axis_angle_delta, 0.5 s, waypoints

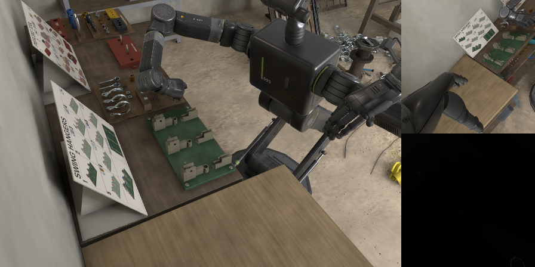R 372 -304 41, -22 -47 -85, -90 43 0, 15, tips 18 26 107, 17 68 108, 6 43 75, -10 40 66, -21 39 60. L 326 366 311, 0 0 -100, -87 49 0, 96, tips 15 12 123, 21 -106 124, 4 -106 125, -13 -107 122, -28 -104 102. Base. Camera 999 546 861, -48 -52 -71, -75 67 2

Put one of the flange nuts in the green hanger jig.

right position: -1.2 -2.4 -3.4; gripper: 1.4; thumb: 0.0 0.0 0.0; index: 0.0 -0.1 0.0; middle: 0.0 0.0 0.0; ring: 0.0 0.0 0.0; little: 0.0 0.0 0.0
left position: 0.0 0.0 0.0
base: 0.0 0.0 0.0
